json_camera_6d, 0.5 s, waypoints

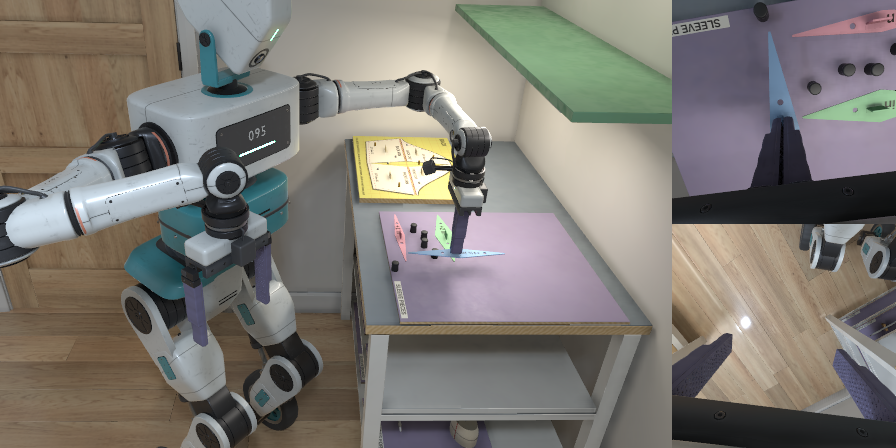R -169 150 978, -3 86 51, 62 -38 69, 128. L 276 53 1365, -3 86 51, -3 -51 86, 1. Base. Camera 795, 3 -86 -51
{"right": {"position": [-0.169, 0.150, 0.978], "rotation": [-0.786, -0.333, 0.521, 0.617, -0.382, 0.688], "gripper": 0.128}, "left": {"position": [0.276, 0.053, 1.365], "rotation": [-0.999, -0.011, -0.039, -0.028, -0.509, 0.861], "gripper": 0.001}, "base": [0.000, 0.000, 0.000]}

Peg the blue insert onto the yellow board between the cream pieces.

{"right": {"position": [-0.169, 0.150, 0.978], "rotation": [-0.786, -0.333, 0.521, 0.617, -0.382, 0.688], "gripper": 0.128}, "left": {"position": [0.269, -0.015, 1.441], "rotation": [-0.830, 0.260, -0.494, -0.557, -0.437, 0.706], "gripper": 0.000}, "base": [0.000, 0.000, 0.000]}
